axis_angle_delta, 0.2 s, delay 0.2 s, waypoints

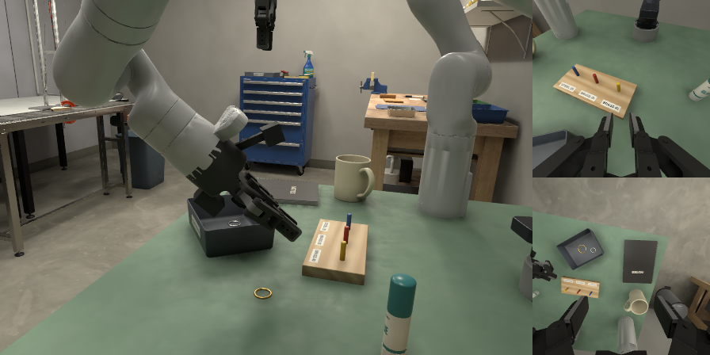R 451 -304 338, 0 0 -100, 0 -100 0, 85. L 390 -4 86, -72 -18 -67, -24 97 0, 23. Camera 372 518 301, 8 -96 -28, -100 -9 3

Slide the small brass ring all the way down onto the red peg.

right position: 0.0 0.0 0.0
left position: 0.8 2.1 -1.0; rotation: 0.09 0.28 -0.95 0.3; gripper: 3.1
